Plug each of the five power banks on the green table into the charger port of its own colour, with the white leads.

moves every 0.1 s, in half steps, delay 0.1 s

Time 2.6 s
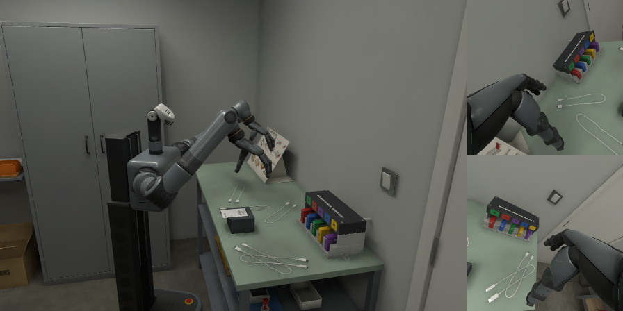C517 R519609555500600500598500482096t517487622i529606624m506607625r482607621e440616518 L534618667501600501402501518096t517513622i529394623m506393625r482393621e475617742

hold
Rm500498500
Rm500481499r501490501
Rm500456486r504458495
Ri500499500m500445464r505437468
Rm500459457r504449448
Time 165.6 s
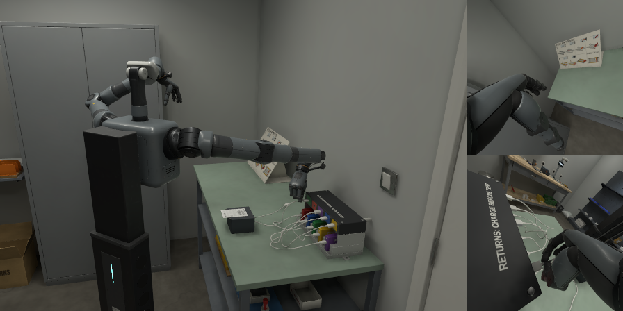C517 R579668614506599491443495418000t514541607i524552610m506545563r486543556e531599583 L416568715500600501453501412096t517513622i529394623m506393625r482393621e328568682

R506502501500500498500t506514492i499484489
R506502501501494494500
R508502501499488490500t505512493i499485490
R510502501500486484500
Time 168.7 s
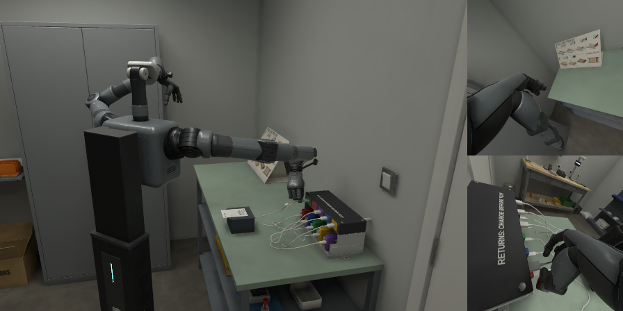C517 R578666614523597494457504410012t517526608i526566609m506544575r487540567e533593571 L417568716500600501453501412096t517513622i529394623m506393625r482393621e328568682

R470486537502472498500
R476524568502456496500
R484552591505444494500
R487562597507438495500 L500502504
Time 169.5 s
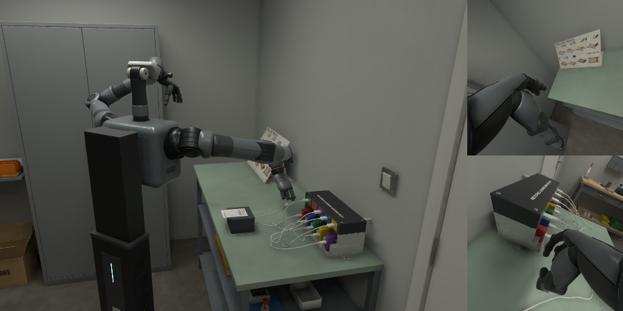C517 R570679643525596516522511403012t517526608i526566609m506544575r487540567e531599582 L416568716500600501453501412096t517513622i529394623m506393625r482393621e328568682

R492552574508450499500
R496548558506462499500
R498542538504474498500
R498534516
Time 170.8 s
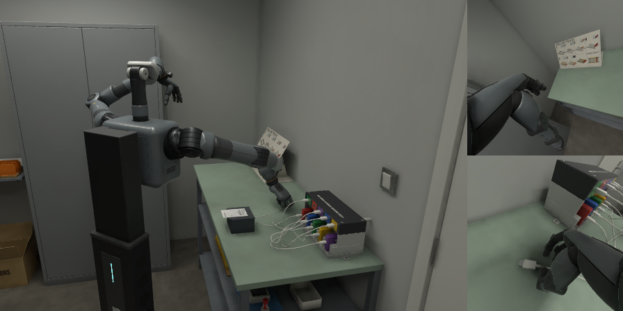C517 R569698663515594531560516421012t517526608i526566609m506544575r487540567e526608593 L416568715500600501453501412096t517513622i529394623m506393625r482393621e328568682

R504522502
R500514500
hold
hold
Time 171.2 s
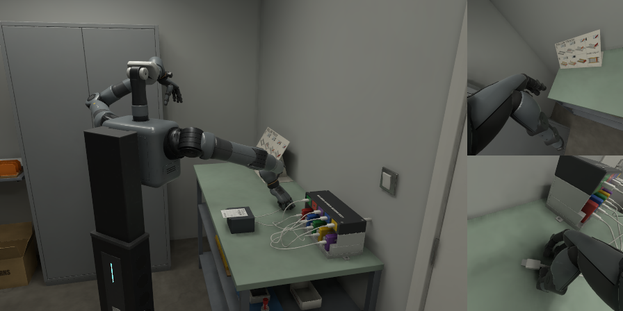C517 R570700663515594531559516421012t517526608i526566608m506544575r487540567e524610595 L416568715500600501453501412096t517513622i529394623m506393625r482393621e328567682

hold
Rt500503500i500498501
R498502500500500500500t500505500i499496501
hold
Ri499495500
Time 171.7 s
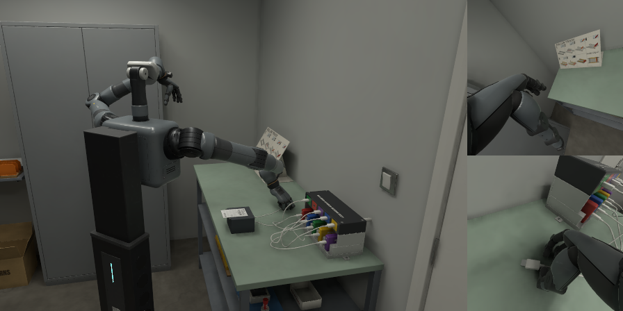C517 R570700663516594531559516421007t517530608i525563609m506544575r487540567e524610594 L416568715500600501453501412096t517513622i529394623m506393625r482393621e328568682

Ri499495500
Rt500501500i499495500
R500502502t500502500i499495500
R500502500t500503500i500495500
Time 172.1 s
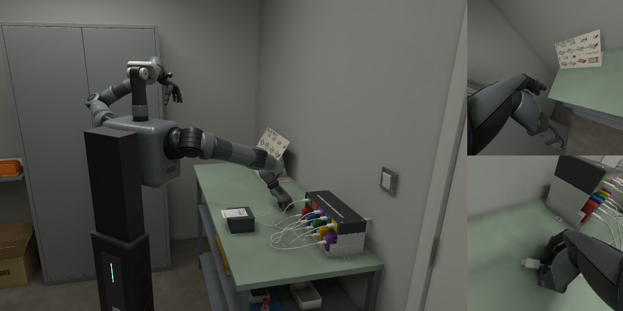C517 R570701663515594531559516421002t517532608i525557609m506544575r487540567e524610594 L416568715500600501453501412096t517513622i529394623m506393625r482393621e328568682

Rt500504499i500495500
Rt500500499i500498500
Rt501502498i500498498m500500499r500500499
Rt501505498i500496498m500500497r500500498
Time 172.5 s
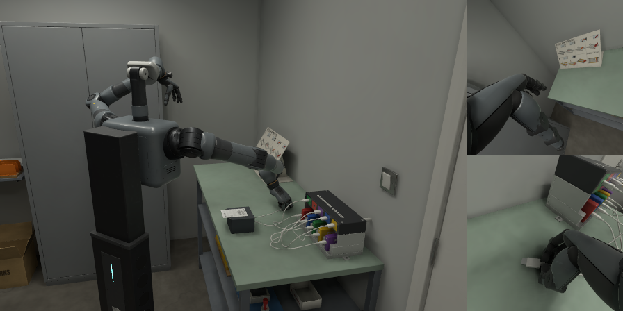C517 R570701663515594531559516421000t517534607i524552609m506544575r487540567e524610594 L416568715500600501453501412096t517513622i529394623m506393625r482393621e328568682

R500498500i500496498r500500497
R500490500m500500497r500500497
R500480500t501506498i500495498m500500497r500500497
R500466500t501507497i500494497m500500497
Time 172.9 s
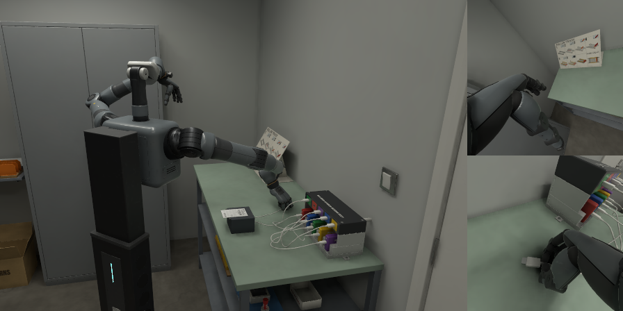C517 R570700663515594530559516421000t517536607i524551608m506544571r487540563e525609594 L416568715500600501453501412096t517513622i529394623m506393625r482393621e328568682

R500456500r500501498
R500454500t501508497i499493496m500500498
R500460500t501509496i499492495r500501498
R500474500t502509496
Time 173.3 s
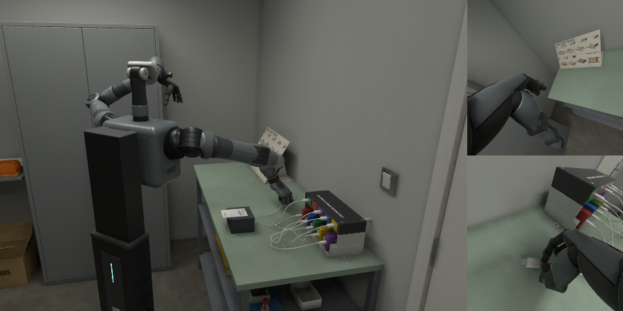C517 R570691663515594531559516421000t517537607i524551609m506544568r487541561e528604591 L416568715500600501453501412096t517513622i529394623m506393625r482393621e328568682

hold
Rt502506498i500494497
Rt501503499i499496498r500500501
Rm500500501r500499502
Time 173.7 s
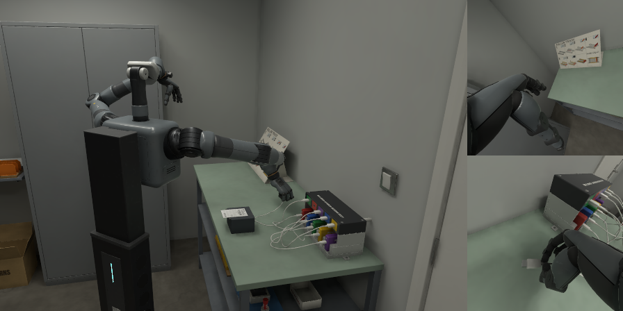C517 R570689663515594531559516421000t517537607i524551609m506544568r487542560e528603591 L417568715500600501453501412096t517513622i529394623m506393625r482393621e328568682

hold
Rm500500502
Rt502505498r500500501
hold
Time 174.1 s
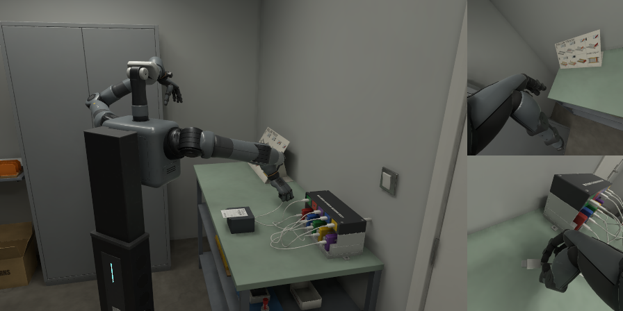C517 R570689663515594531559516421000t517537607i524551609m506544570r487541562e528603591 L416568715500600501453501412096t517513622i529394623m506393625r482393621e328568682

hold
R498484484498506500500
R494466463498514502500
R492446445498520502500
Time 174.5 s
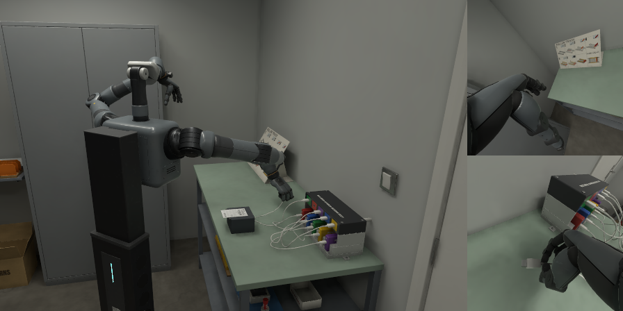C517 R569685659516594529555515418000t517537607i524551609m506544570r487541562e529601588 L417568716500600501453501412096t517513622i529394623m506393625r482393621e328568682

R490436430496526504500
R490428422496530504500
R489426420495530506500
R487432418493532505500
